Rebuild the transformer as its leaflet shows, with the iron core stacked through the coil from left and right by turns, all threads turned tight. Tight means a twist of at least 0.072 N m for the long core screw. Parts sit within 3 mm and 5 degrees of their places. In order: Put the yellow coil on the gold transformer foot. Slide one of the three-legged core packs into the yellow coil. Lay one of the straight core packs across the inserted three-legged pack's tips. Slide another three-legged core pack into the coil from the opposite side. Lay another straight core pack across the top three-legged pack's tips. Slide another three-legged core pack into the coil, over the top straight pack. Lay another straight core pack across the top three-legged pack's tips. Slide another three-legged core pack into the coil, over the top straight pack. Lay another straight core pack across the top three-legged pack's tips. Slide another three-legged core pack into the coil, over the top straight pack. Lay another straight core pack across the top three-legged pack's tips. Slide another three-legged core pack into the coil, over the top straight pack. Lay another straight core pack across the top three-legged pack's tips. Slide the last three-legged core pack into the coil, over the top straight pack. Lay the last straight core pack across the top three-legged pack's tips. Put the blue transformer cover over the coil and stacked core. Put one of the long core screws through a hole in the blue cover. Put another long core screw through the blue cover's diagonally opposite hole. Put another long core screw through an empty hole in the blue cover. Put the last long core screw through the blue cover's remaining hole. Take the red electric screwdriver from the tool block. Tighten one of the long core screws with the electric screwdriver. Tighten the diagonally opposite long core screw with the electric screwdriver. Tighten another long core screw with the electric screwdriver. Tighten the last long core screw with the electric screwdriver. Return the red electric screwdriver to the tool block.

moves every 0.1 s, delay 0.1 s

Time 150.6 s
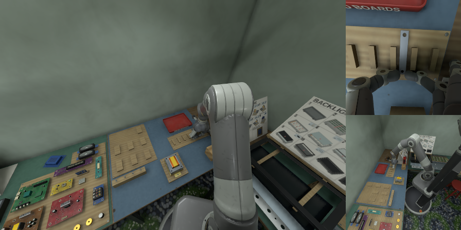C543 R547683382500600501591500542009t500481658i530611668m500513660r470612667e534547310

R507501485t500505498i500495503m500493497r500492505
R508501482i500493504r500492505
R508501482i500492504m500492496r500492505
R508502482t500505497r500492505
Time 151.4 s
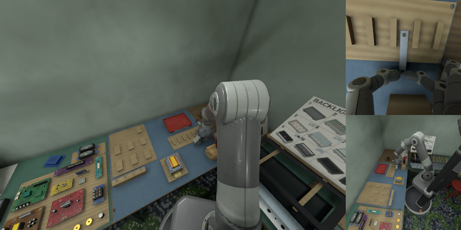C543 R553682372502600502590498543008t500481658i530599674m500513660r470605672e536542303

hold
Ri500496502r500495503
Rt500504498i500497502m500494497r500496502
Rt500501499i500499501m500498499r500499501
Rt500499500i500499500m500501500r500499500
Rt500498500i500499500m500502500r500499500
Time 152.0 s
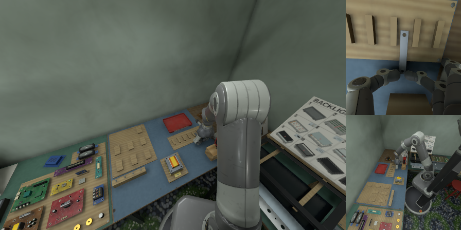C543 R553682371502600502590498543008t500481658i530599674m500513660r470606671e536542303

R501503498t500496500i500499500m500504500
Rt500495500m500505500
Rt500495500i500511494m500508500r500509495
Rt500497500i500514492r500511493
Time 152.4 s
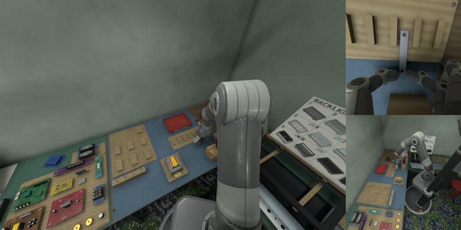C543 R553682371501600501590498543017t500477658i530600673m500517660r470607670e536542303

Rt500499500i500519488r500515489
Ri500517487r500510492
Ri500515487r500508493
Ri500506495
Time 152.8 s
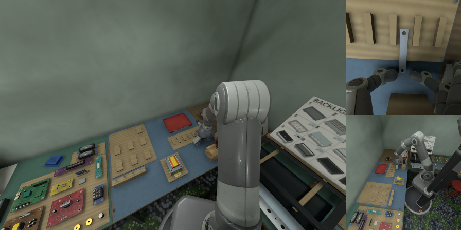C543 R553683371500600500591500542024t500475658i530622659m500522660r470622659e537542304

hold
Ri500498502
hold
R500499500
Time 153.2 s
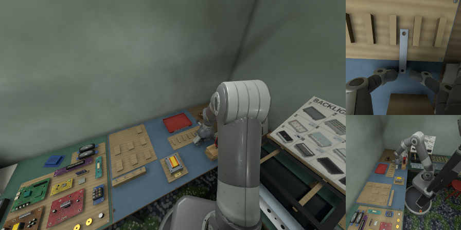C543 R553683371500600500591500542024t500475658i530625657m500522660r470625657e537542304

R499492502
R498486506
R493486514
R489489522
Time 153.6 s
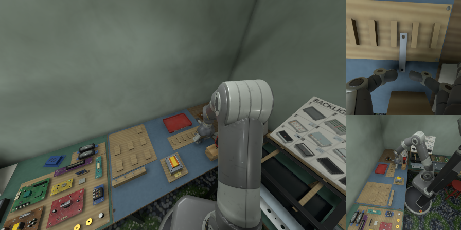C543 R552679373500600500591500542024t500475658i530624657m500522660r470625657e537541303

R490493521
R493497514
R497499506
hold
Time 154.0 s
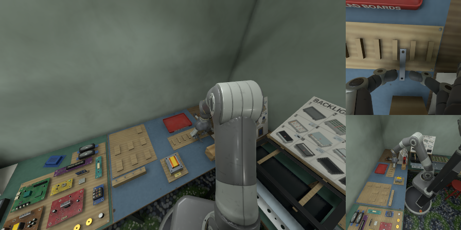C543 R548676380500600500591500542024t500475658i530624657m500522660r470625657e535543305

R500500500
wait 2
R499504501
R499509501500499500500
R499512501
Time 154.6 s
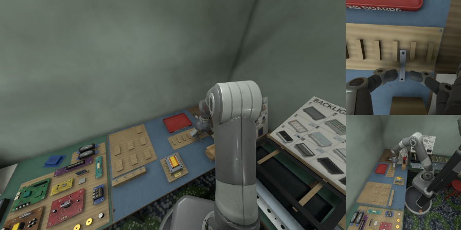C543 R548677381500600500591500542024t500475658i530624657m500522660r470625657e535545307

R499512501
R500511501
R500508500
hold
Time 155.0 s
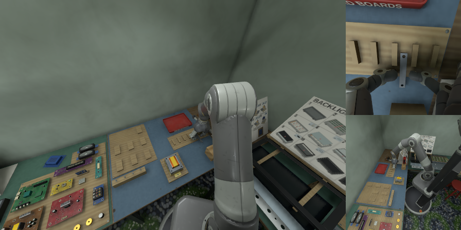C543 R548682381500600500591500543024t500475658i530624657m500522660r470625657e535547309

hold
R500500500
hold
Rt500504500m500495500
Rt500505500
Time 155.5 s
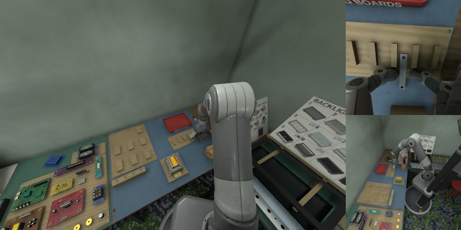C543 R547683381500600500590500543022t500476658i530624657m500522660r470625657e535547310

Rm500495500
Rt500504500m500495500
Rt500503500m500495500
Rt500503500m500495500
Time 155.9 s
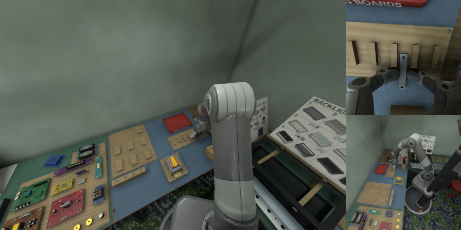C543 R547683381500600500590500543011t500481658i530624657m500515660r470625657e535547310

Rt500504500m500498500
Rt500501498i500499501m500496497r500499501
Rt500501498i500495505m500495497r500496503
Rt500503498i500493506m500494497r500495504
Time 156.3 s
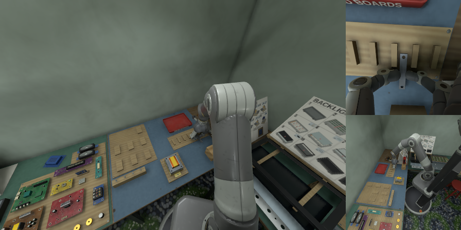C543 R547683381500600500590500543009t500481658i530623658m500514660r470623658e535547310

Ri500493506m500494498r500494505
Rt500504498i500495504m500493497r500492506
Rt500505498i500495504m500492497r500492506
Ri500495503m500492496r500492506
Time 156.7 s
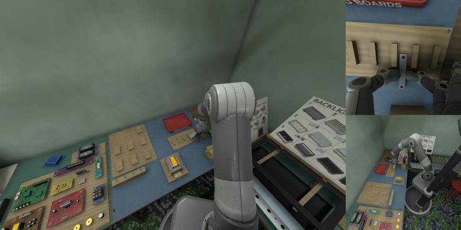C543 R548683381500600500590500543008t500481658i530616665m500513660r470615665e535547310

Rt500506497i500495503m500491496r500492505
Ri500495503m500490495r500492505
R500498500i500492505r500492505
R499494500t500507496i500492505m500489494r500492505
R498489501t500508496i500492505m500488494r500492505
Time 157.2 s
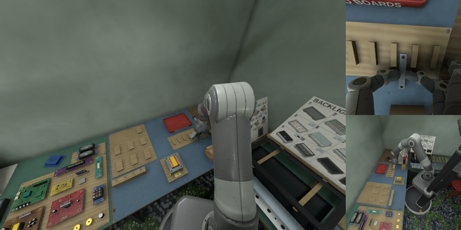C543 R548682381500600500590500543008t500481658i530607670m500513660r470609669e534546309

R497486503i500493503r500492505
R491490508i500495502r500493504
R484496513i500496502
R481501515i500496502
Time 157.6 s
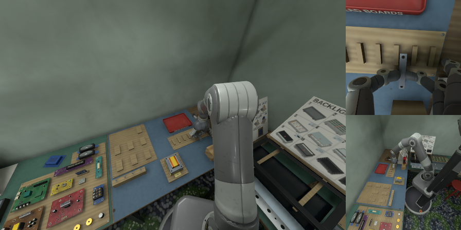C543 R545677383500600500591500543008t500482658i530599674m500513661r470600674e534545308

R483502514
R490505509m500488493r500498501
R496508503
R499506500
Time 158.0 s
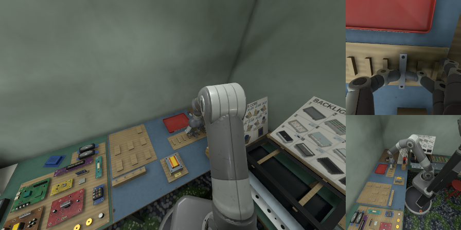C543 R539679389500600500591500542008t500482658i530597675m500513661r470598675e530549312

hold
hold
Rt500504498i500498501m500494497r500499500
Rt500499500i500499500m500499500r500499500
Rt500498500i500499500m500502500r500500501
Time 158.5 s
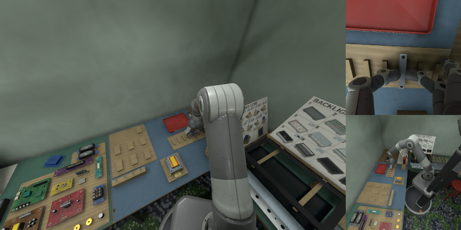C543 R539680389501600501590499543008t500481658i530598675m500513661r470598675e530549312

Rt500497500i500499500m500503500r500500501
Rt500496500i500499501m500505500
Rt500492500i500504498m500509500r500502499
Rt500486501i500516491m500515500r500514490
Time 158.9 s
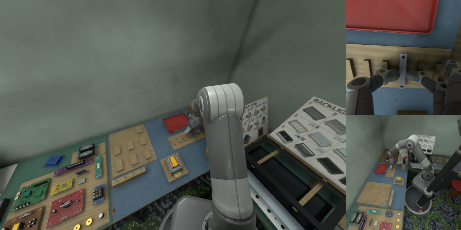C543 R538680389501600500590499543015t500478658i530599674m500517661r470600675e530549312

Rt500490501i500517489r500517489
Ri500519487r500522483
R500500500t500498499i500512491r500513489
Ri500507494r500505495
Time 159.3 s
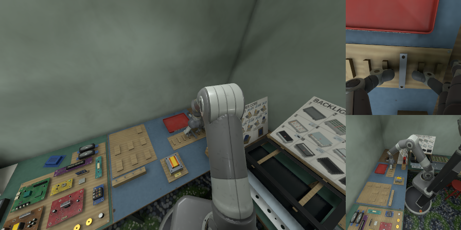C543 R538680389500600500591500543039t500468659i530620661m500530661r470620661e530549312

Rm500500499r500503497
Ri500503497r500503497
Rr500503497
Rr500506495
R500497500t500495503m500508506r500507494
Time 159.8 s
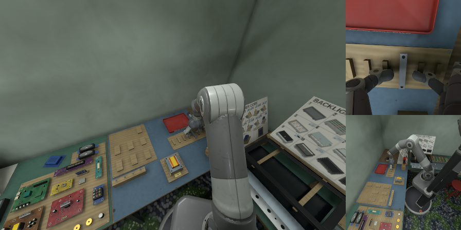C543 R538680389500600500591500543040t500467658i530622660m500530660r470618663e530549312

R500492500t500490512m500512516r500507493
R500490500500499500500t500479517m500521516r500503497
R500493500500496500500t500473514m500527511r500502498
R502496501500489500500t500478507m500530506r500505496
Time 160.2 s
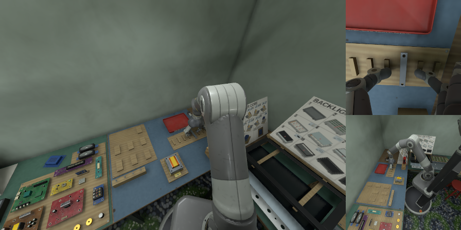C543 R538677389500600500590500544063t500453671i530622659m500539674r470622660e531547310

R501500500500479500500t500483502m500525501
R500496500501469499500t500494500m500505500r500502498
R499494500501461499500t500499499m500497499
R500494500500457500500m500494500
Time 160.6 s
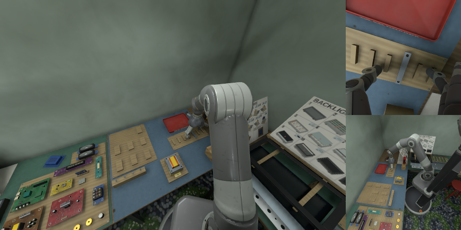C543 R538675389501600501567499575111t500433676i530622659m500567678r470625656e535546309

R500494500500456500500t500502500
R500493500501457500500t500501500
R500494500501458500500
R500495500501462500500
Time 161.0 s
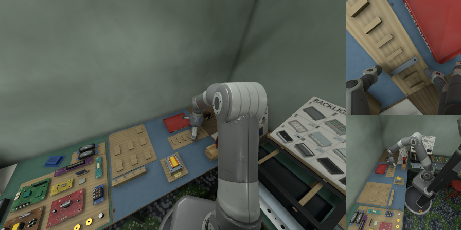C543 R538672389500600502504498600104t500435676i530622659m500563678r470625657e541545307

R500496500500469500500
R500497500500477500500
R500498500500486500500
R500499500500493500500
